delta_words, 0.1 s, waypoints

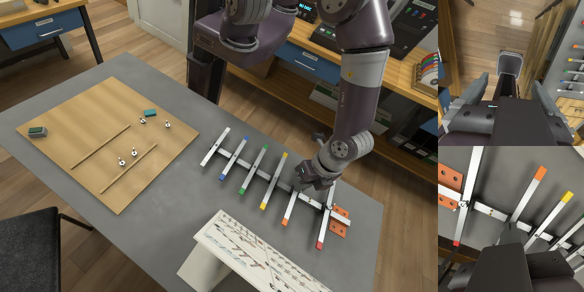R 331 531 251, 1 100 0, -99 1 -14, 2. L 478 271 672, 0 100 0, -55 0 -83, 94. Base. Camera 593, 13 81 57, 99 -16 0

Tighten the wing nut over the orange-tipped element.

R right 0 cw 50 close 2 L left 1 tipaway 0 B501500500
